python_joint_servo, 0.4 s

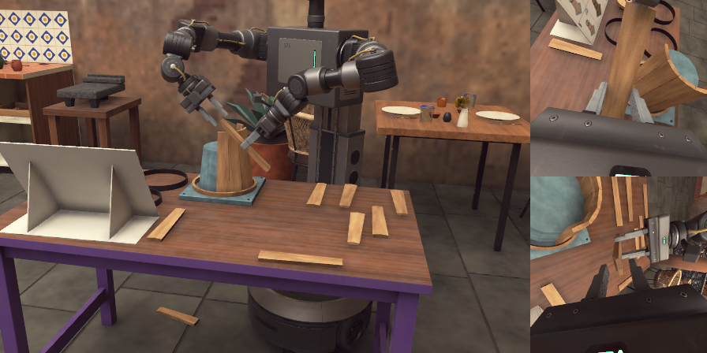R joints 99 2 -104 58 -64 57 117, 543 45 1042, -46 54 -71, -45 54 71, 36. L joints 92 44 -107 132 -35 -32 -70, 487 113 962, 45 -54 -71, -77 -64 -1, 39. Torso joints 739. Base. Camera 1495 1272 1380, -65 -69 -33, -73 68 2
right.servo_j([1.731, 0.041, -1.810, 1.008, -1.118, 0.999, 2.050])
right.gripper.move(0.036)
left.servo_j([1.600, 0.767, -1.869, 2.300, -0.619, -0.564, -1.213])
left.gripper.move(0.039)
torso.move(0.739)
base.move(0.000, 0.000, 0.000)

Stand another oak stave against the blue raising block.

right.servo_j([1.653, 0.047, -1.729, 1.078, -1.102, 0.866, 2.106])
left.servo_j([1.600, 0.768, -1.869, 2.301, -0.619, -0.564, -1.213])
left.gripper.move(0.000)
